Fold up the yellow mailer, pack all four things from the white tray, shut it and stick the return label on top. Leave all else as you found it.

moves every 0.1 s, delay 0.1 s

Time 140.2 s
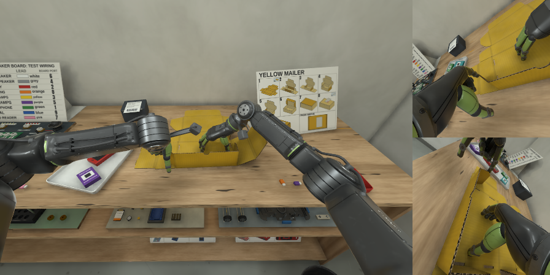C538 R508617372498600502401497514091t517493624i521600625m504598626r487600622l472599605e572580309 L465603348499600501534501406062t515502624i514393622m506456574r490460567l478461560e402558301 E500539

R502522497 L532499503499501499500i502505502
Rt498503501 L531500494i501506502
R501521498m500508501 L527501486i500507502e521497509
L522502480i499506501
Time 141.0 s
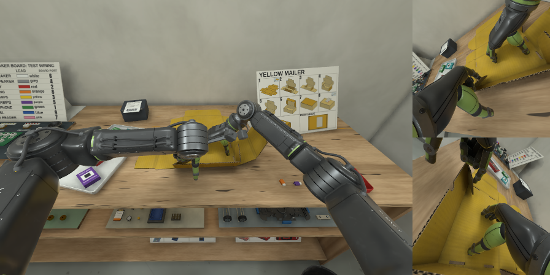C538 R508617371498600502401498514090t516495625i521600625m504599625r487600622l472599605e572580308 L487604338500600500533500406057t515502624i516404625m506456574r490460566l478461560e419557309 E500539

R500521497497500494500m500509501 L502504482e504488501
L500502491i499501501e501491500
L499501498
R500521498t498501500 L499501501
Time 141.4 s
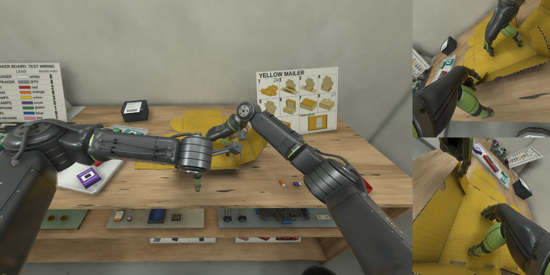C538 R508617371498600503401498515091t515494624i521600625m504600625r487600622l472599605e572580308 L488605332500600500533500406057t515502624i515404625m506456574r490460566l478461560e420553310 E500539

hold
R500521498 Li500501500
hold
L499501502i500501499
L498502504
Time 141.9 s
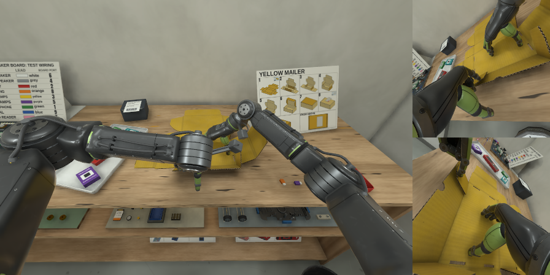C538 R508616371498600503401498515091t515494624i521600625m504600625r487600622l472599605e572580308 L488604332500600500533500406057t515502624i515405626m506456574r490460566l478461560e420552310 E500539

Li500500499
Rt497500501m499509502 L498501502
Li500499500
hold
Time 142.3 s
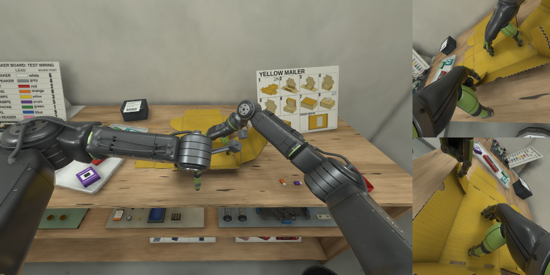C538 R508616371498600503401498515091t515494624i521600625m504600625r487600622l472599605e572580308 L488605332500600500533500406056t515502624i515405625m506456574r490460566l478461560e420552310 E500539

hold
Rt499500500 L499498519
L498495537500500499500
Rm500510501 L497495543
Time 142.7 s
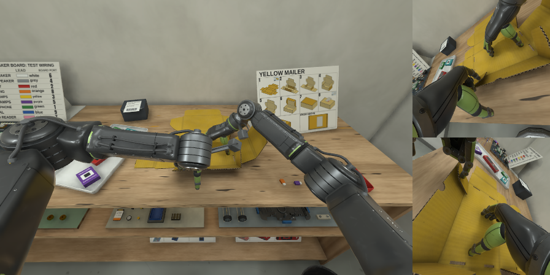C538 R508616371498600503401498515091t514494625i521600625m504600625r487600622l472599605e572580309 L488604337500600500533500406057t515502624i515404625m506456574r490460566l478461560e420552310 E500539

L495497543
Rt499500499 L494497541e501496500
L492494537
Rt500500499 L489481525
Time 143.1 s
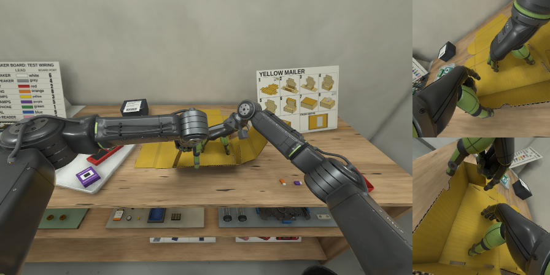C538 R508616371498600503401498515091t514494625i521600625m504600625r487600622l472599605e572580308 L486602353500600499533499406060t515505624i515405625m506456574r490460566l478461560e420551310 E500539

L486472513t500493501
L490478505t500496501
L496492502t500499500
hold
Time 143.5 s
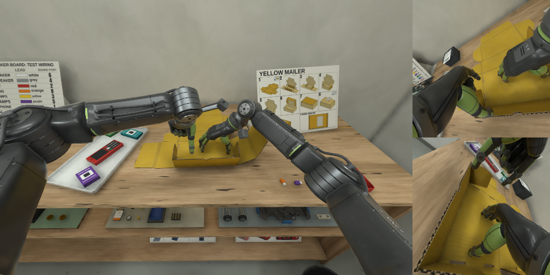C538 R508616371498600503401498515092t515494624i521600625m504600625r487600622l472599605e573579308 L482592359501600500533499406056t515501624i515405625m506456574r490460566l478461560e419547309 E500539

Lt500501500
hold
Rt500500501
hold
Rm499510501
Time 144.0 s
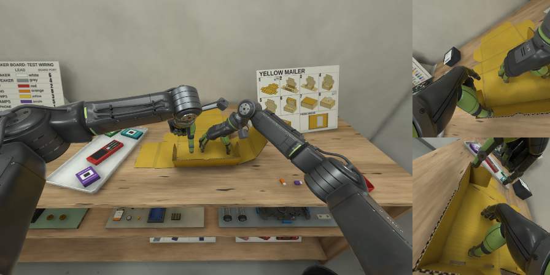C538 R508615371498600503401498515092t515494624i521600625m504600625r487600622l472599605e572579308 L482592359501600500533500406057t515502624i515405625m506456574r490460566l478461560e419547309 E500539

hold
Rt501500500
R500521498497499495500
R500521498497499497500
R501522498497500497500m499511500
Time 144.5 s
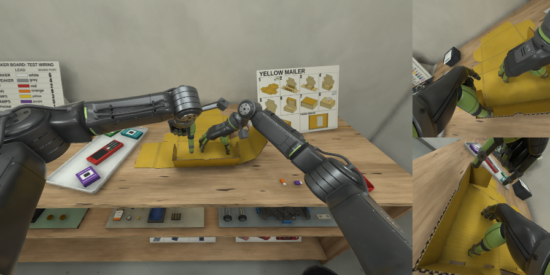C538 R508615371497600503401497514092t515493624i521600625m504599626r487600622l472599605e573580308 L482592359501600500533500406057t515502624i515405625m506456574r490460566l478461560e419547308 E500539

hold
Rt501502500
R501521498
Rm499512500
hold
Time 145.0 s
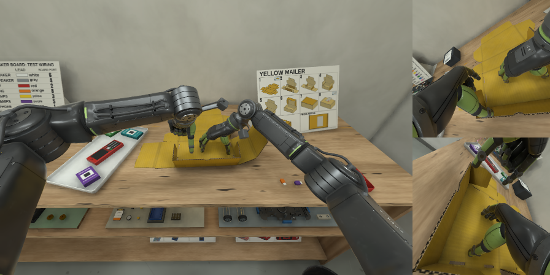C538 R508615371497600503401497515092t514493624i521600625m504599626r487600622l472599605e573580308 L482592359501600500533500406057t515502624i515405625m506456574r490460566l478461560e419547309 E500539

hold
Rt502502500m499512499 L482501516498493497500t500494499i500509495
L466503531497487495500t500489493i500513488
L459506537497485494500t500488489i501515483e488504496
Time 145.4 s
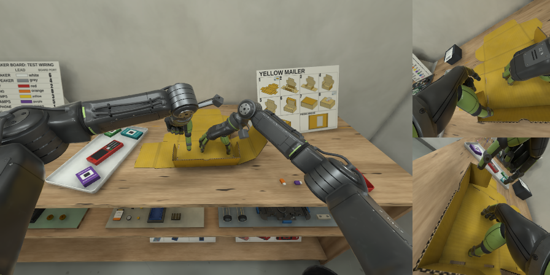C538 R508616371498600503401497515092t514493624i521600625m504600625r487600622l472599605e572580308 L477592364503600498540497408050t515499624i515411623m506456574r490460566l478461560e417547308 E500539

Rt502502501 L460509536497485493500t501488484i501504492e491505497
Rt502503501 L463515533498486491500t500495491i501503494e492511498
L467521529499486489500t500496494i500500499e492516498
Rt502504502 L470523527500486488500t499497500i500504498m500500499l500500499e492515497
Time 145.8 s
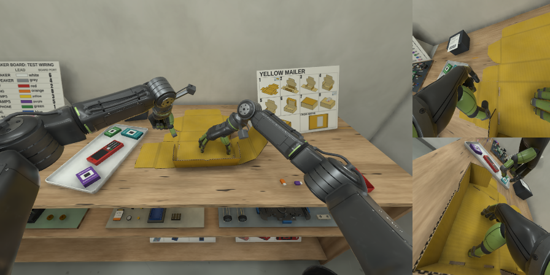C538 R508616371498600502401498514094t515492624i521600625m504602625r487600622l472599605e573579308 L461597378516599496558487419032t516486610i516421610m506456574r490460566l478461560e414551307 E500539

Rm499509501 L472526526501487489500t500498498i500501499m500501500l501500500
L479530523501491492500t500497500i501504498m500500499r500500499l501500499
Rt502504501m500508501 L487532520500495495500t501500498i500499499m500500501r500500501l501500500
Rt502502501i500499501m500505501 L494529513
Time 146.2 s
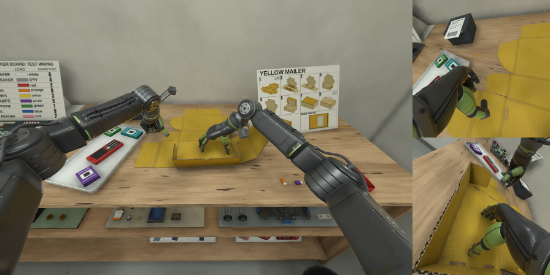C538 R508615371498600502401497515093t515493625i521600625m504602625r487600622l472599605e573579308 L451609388531595500568478430027t515483608i516424607m506457574r490460565l479461559e412557306 E500539

Rt501505501i500497501m500499500 L499523506r500500501l500500501
Rt500509502i500494502m500497501 L500513502
Rt500512502i500493501m500496501
Ri500495501
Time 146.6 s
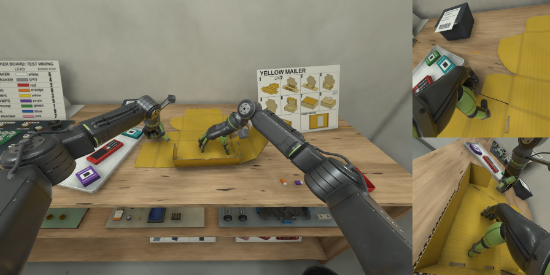C538 R508615371498600502401497515092t515492624i521598626m504601624r487600622l472599605e573579308 L450617391532595500568477430029t516484607i516422607m506456575r490460566l479461560e414563307 E500539

Rt501512502
Rt501511503i500496501
Rt501510502i500497500
Rt501508502i500498500 L501499500
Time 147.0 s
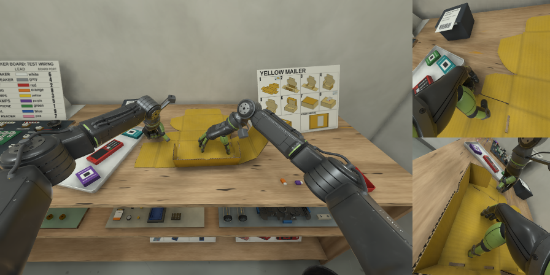C538 R508615371498600502401498515092t514492624i521598626m504600624r487600622l472599605e573579308 L450617390532595500568478430029t516484607i516422607m506456575r490460566l479461560e414563307 E500539

Rt501509502 L502499500
Rt501508502
Rt501507502m500498502
Rt501506501i500499500
Rt501505501m500499501
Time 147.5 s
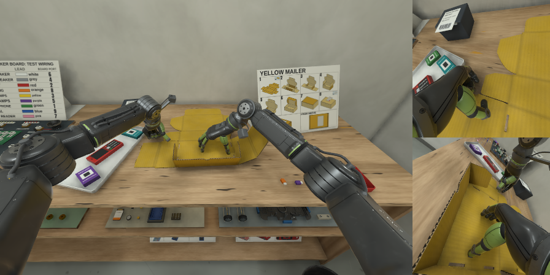C538 R508615371498600502401497515093t514492624i521598625m504600624r487600622l472599605e573579308 L451617390532595500568478430029t516484607i516422607m506456575r490460566l479461560e414563307 E500539

L500501500
Ri500500501 L500502500
Rt501505501 L501503501
Ri500501500 L501504501
